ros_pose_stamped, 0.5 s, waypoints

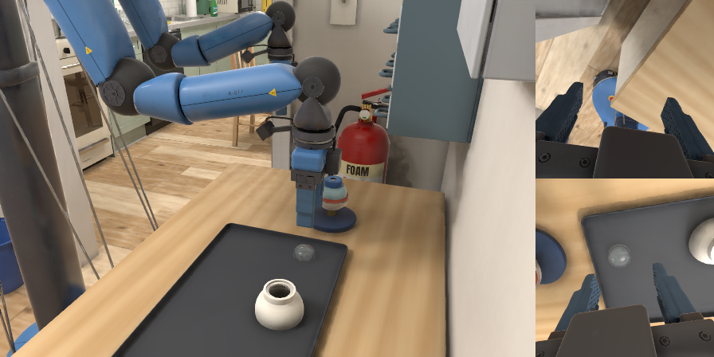R 531 -347 111, 0 1 -100, -36 -93 -1, 64. L 516 129 169, 0 0 -100, 0 -100 0, 94. Base. Camera 421 -995 473, 5 91 -42, 100 -6 0
right_pose: {position: {x: 0.5309, y: -0.3472, z: 0.1111}, orientation: {x: -0.983, y: 0.182, z: 0.001, w: 0.004}}
right_gripper: {position: 0.0642}
left_pose: {position: {x: 0.5161, y: 0.1290, z: 0.1692}, orientation: {x: 1.000, y: 0.000, z: 0.000, w: 0.000}}
left_gripper: {position: 0.0940}
base: {forward: 0.0000, left: 0.0000, turn_left: 0.000}

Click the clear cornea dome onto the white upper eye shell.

right_pose: {position: {x: 0.4666, y: -0.4820, z: 0.0759}, orientation: {x: -0.983, y: 0.182, z: 0.001, w: 0.001}}
left_pose: {position: {x: 0.5160, y: 0.1288, z: 0.1692}, orientation: {x: 1.000, y: 0.000, z: 0.000, w: 0.000}}
base: {forward: 0.0000, left: 0.0001, turn_left: 0.000}
